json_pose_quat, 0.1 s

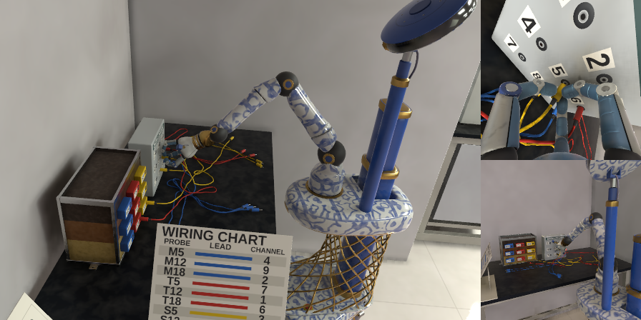R 728 -101 109, 83 -17 -52, 9 -89 44, 12, tips 0 -16 132, 9 5 130, -12 10 132. Base. Camera 710 1411 990, -17 -85 -50, -99 15 7
{"arm": {"position": [0.728, -0.101, 0.109], "rotation": [0.178, 0.860, 0.149, 0.454], "gripper": 0.012, "thumb": [0.000, -0.016, 0.132], "index": [0.009, 0.005, 0.130], "middle": [-0.012, 0.010, 0.132]}, "base": [0.000, 0.000, 0.000]}

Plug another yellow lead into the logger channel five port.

{"arm": {"position": [0.727, -0.099, 0.107], "rotation": [0.188, 0.840, 0.148, 0.487], "gripper": 0.018, "thumb": [0.000, -0.018, 0.132], "index": [0.010, 0.006, 0.130], "middle": [-0.015, 0.011, 0.132]}}
